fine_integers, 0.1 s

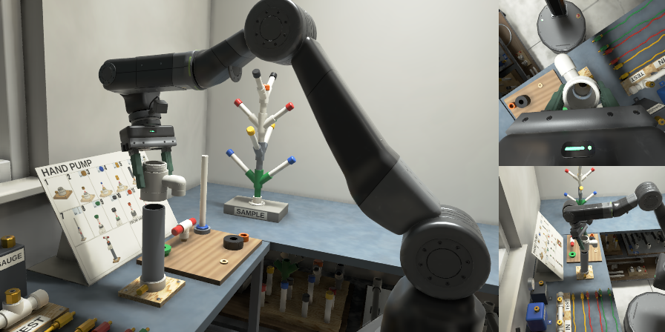R 598 199 265, -35 1 -94, 1 100 1, 58. Base. Camera -146 614 476, 72 -67 -20, -67 -74 6
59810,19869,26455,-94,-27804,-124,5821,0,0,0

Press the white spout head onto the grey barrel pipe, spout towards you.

59813,19779,26468,-98,-27798,-113,4820,-8,2,-1
